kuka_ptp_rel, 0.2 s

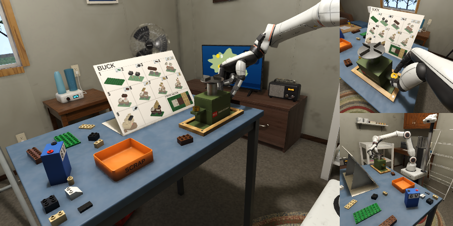R joints 33 13 93 24 84 -76, 601 -113 96, -10 47 -88, 97 22 1, 10, tips 22 45 177, 22 88 178, 10 64 89, -14 60 80, -31 59 73. Torso joints 251. Base. Camera 57 679 398, 71 -60 -37, -67 -74 -9

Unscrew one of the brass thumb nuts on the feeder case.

PTP_REL {A1 -1.64, A2 9.54, A3 -13.41, A4 -10.37, A5 17.79, A6 -15.21}
GRIP(0.0)
